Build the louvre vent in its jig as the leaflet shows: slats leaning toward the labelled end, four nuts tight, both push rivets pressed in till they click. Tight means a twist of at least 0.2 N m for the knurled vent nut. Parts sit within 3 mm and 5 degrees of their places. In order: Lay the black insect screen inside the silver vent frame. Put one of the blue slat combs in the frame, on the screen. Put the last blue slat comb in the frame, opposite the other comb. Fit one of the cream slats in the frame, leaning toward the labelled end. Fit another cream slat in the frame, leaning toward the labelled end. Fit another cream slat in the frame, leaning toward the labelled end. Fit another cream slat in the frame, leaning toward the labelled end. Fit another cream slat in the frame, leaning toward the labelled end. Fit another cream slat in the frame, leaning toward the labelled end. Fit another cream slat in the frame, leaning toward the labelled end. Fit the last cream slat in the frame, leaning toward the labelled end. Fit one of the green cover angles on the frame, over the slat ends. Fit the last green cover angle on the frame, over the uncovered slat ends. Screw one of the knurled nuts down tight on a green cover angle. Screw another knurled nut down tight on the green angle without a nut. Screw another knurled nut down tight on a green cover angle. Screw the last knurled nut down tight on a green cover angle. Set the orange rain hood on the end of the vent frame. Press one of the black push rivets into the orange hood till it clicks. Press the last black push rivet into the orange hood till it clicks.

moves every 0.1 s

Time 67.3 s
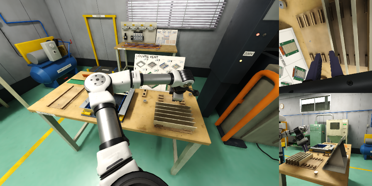C539 R560613372508591540482541411018e468555327 E500539

R551507485495500501500
R531514491496500500500
R515519496
R504514500
hold
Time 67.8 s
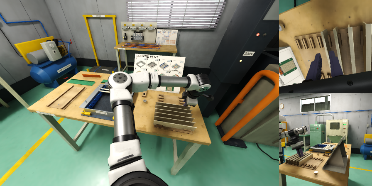C539 R575619368507593535482536408018e482558332 E500539

hold
hold
hold
R500508503499500501500
R501516506
R502519507
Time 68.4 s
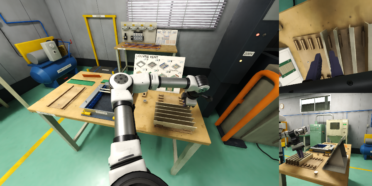C539 R575621369506594535481535408018e483559333 E500539

R501516506499500500500
R501513505
R501512504
R501508502
hold
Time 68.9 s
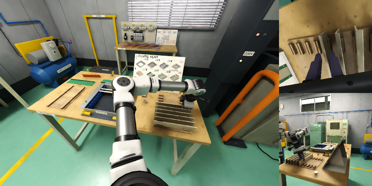C539 R575629371506594533481534408018e484563334 E500539

hold
R500500500500500500481
hold
hold
hold
hold
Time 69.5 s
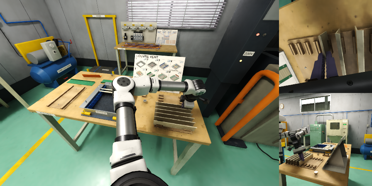C539 R575629371506594534481534408005e484563334 E500539

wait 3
R500494500
R500486500
R500476500
R499469500
R494458502501500500500
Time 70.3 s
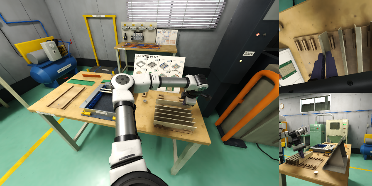C539 R575620371506594534481534408005e484559333 E500539

R485451503502500500500e486480491
R464462507504500500500
R445481512506500500500
R433495515507500499500
R432498514507500499500
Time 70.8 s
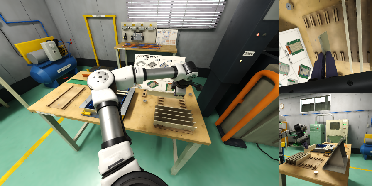C539 R555605376508591541482542411005e465553324 E500539

R431500514507499499500
R432500514507499500500
R431501514508500500500
R432500514508500500500
R432500514507500499500
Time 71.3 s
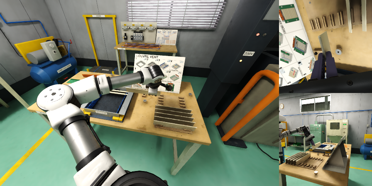C539 R523605382509585552482553417005e437557306 E500539

R432500514507499499500
R431500514508499499500
R431499514508499500500
R432499514507500500500e475522461
R434500513507500499500e479522463
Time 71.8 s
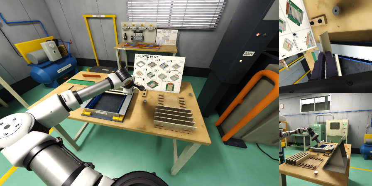C539 R484605390510577563484564425005e420566284 E500539

R441503512507500499500e484522469
R452507509506499500500
R470514506
R485517503
R495513501501500500500
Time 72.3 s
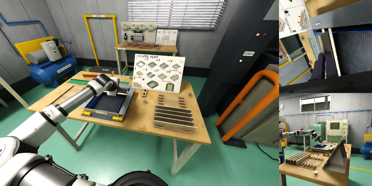C539 R463610394510571569485570430005e415575274 E500539

R499505500
hold
hold
hold
R500508500
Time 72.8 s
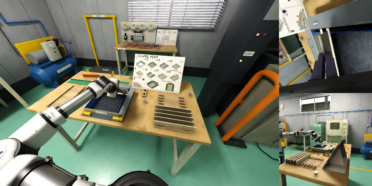C539 R463612394511571570485571431005e415576273 E500539

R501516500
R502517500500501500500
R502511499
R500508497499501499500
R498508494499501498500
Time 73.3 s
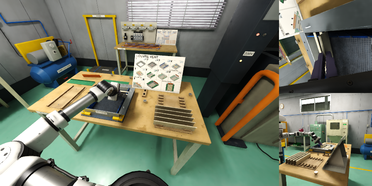C539 R463619393512571569485570430005e414580273 E500539

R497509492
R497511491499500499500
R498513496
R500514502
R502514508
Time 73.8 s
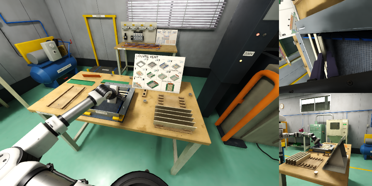C539 R463623392514570570486571431007e414583270 E500539

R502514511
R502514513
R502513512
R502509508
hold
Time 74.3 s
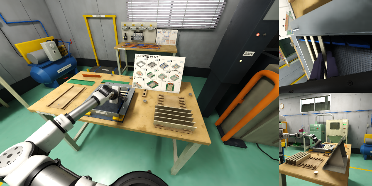C539 R463628397514571569486571431008e415586276 E500539

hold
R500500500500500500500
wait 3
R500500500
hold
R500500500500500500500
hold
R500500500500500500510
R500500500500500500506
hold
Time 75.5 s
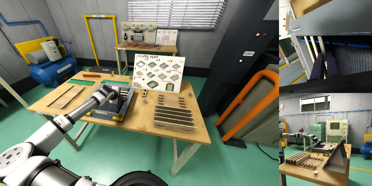C539 R463628396514570570486571431007e415586275 E500539

hold
hold
hold
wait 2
R499491492499500500500
R498480485
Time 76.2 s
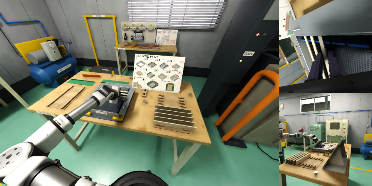C539 R463627395514571569486571431013e415585274 E500539

R498464484
R504456487499500500505
R526464486497500501500
R550478483494500501500
R565492481493501501500
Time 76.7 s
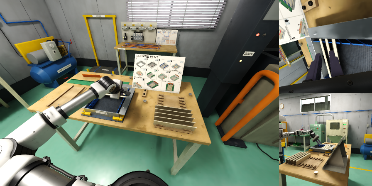C539 R473610387513574566486567428018e415573274 E500539

R568499481493500501500
R569503481493500502500
R569503481493500502500
R569503481492500501500
R569503481492500501500
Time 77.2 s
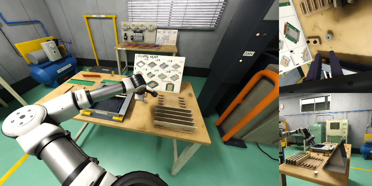C539 R505610378511581558484559421018e427563295 E500539

R570503480493501501500
R569503480493501501500
R569503481492500502500
R569502481492500502500
R569502480493500501500
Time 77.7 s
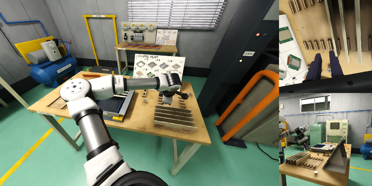C539 R544612368508589545482545413018e453556319 E500539

R567503480493500501500
R560505483494500501500
R551507486495501501500
R532514491496500500500
R515519495
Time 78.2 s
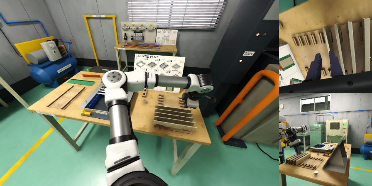C539 R572616360506593535481536409018e479556331 E500539

R504514499
hold
hold
R499500500
hold
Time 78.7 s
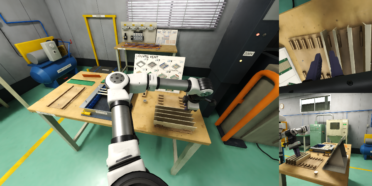C539 R573619359507593535482536408018e480557331 E500539

hold
R501508504
R502516507499500501500e503512504
R501519508
R501516506
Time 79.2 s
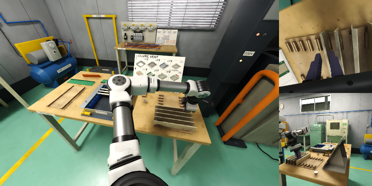C539 R573625362506594534482534408018e481561332 E500539

R501513505500501500500
R501512504
R501508502
hold
R500500500
R500500500500500500481
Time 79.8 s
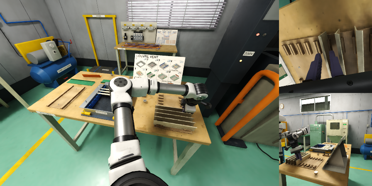C539 R574629363506594534481534408018e482563333 E500539

hold
hold
hold
hold
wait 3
R500494501
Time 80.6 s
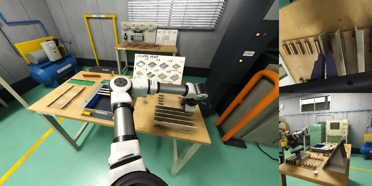C539 R574629363506594534481535408005e482563333 E500539

R500486501
R500477501
R499469501
R494458501
R485451503502500500500
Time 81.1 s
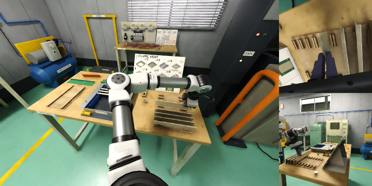C539 R573616364506594534481534408005e480557331 E500539

R465462508504500499500
R445480512506499499500
R433494514507499499500
R432498514507500500500e439507470
R432500514507500500500
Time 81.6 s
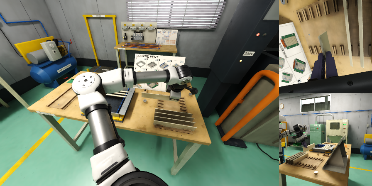C539 R546605369508590543482544412005e455553319 E500539

R432500515507500499500
R431501515508500499500
R431500515508499500500
R432500514507499500500
R432500514507499500500
